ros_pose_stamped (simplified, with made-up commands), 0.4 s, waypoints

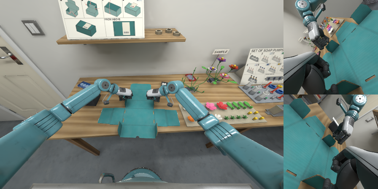R 568 -65 59, 23 3 -97, 27 96 10, 6, tips 16 18 106, 20 35 72, 6 44 74. L 574 97 60, 23 -5 -97, -20 98 -10, 7, tips 15 -18 106, 20 -35 72, 6 -43 74. Base. Head 0 48. Camera 144 0 585, 67 0 -74, 0 -100 0
right_pose: {position: {x: 0.5677, y: -0.0650, z: 0.0594}, orientation: {x: 0.142, y: 0.983, z: 0.033, w: 0.113}}
right_gripper: {position: 0.0064}
right_thumb: {thumb_x: 0.0159, thumb_y: 0.0181, thumb_z: 0.1061}
right_index: {index_x: 0.0202, index_y: 0.0355, index_z: 0.0723}
right_middle: {middle_x: 0.0061, middle_y: 0.0436, middle_z: 0.0741}
left_pose: {position: {x: 0.5743, y: 0.0972, z: 0.0596}, orientation: {x: -0.104, y: 0.988, z: -0.038, w: 0.111}}
left_gripper: {position: 0.0066}
left_thumb: {thumb_x: 0.0154, thumb_y: -0.0178, thumb_z: 0.1063}
left_index: {index_x: 0.0196, index_y: -0.0353, index_z: 0.0720}
left_middle: {middle_x: 0.0061, middle_y: -0.0435, middle_z: 0.0743}
base: {forward: 0.0000, left: 0.0000, turn_left: 0.000}
head: {pan: 0.001, tilt: 0.836}

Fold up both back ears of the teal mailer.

right_pose: {position: {x: 0.5750, y: -0.0400, z: 0.0400}, orientation: {x: 0.295, y: 0.948, z: 0.017, w: 0.116}}
right_gripper: {position: 0.0073}
right_thumb: {thumb_x: 0.0162, thumb_y: 0.0173, thumb_z: 0.1065}
right_index: {index_x: 0.0204, index_y: 0.0353, index_z: 0.0728}
right_middle: {middle_x: 0.0061, middle_y: 0.0432, middle_z: 0.0741}
left_pose: {position: {x: 0.5796, y: 0.0711, z: 0.0409}, orientation: {x: -0.254, y: 0.960, z: -0.023, w: 0.115}}
left_gripper: {position: 0.0078}
left_thumb: {thumb_x: 0.0159, thumb_y: -0.0172, thumb_z: 0.1069}
left_index: {index_x: 0.0192, index_y: -0.0350, index_z: 0.0721}
left_middle: {middle_x: 0.0061, middle_y: -0.0435, middle_z: 0.0744}
base: {forward: 0.0000, left: 0.0001, turn_left: 0.000}
head: {pan: 0.000, tilt: 0.833}
